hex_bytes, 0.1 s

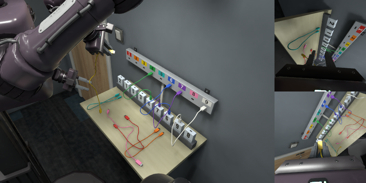R -118 375 722, 36 79 50, -6 55 -83, 15. L -271 649 841, 88 46 6, 40 -82 40, 32. Base. Camera 796, 0 63 77, 100 0 0

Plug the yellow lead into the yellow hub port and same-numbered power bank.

84C7587858367AF84CFFB7D47E88218017F29F8B4F800800800
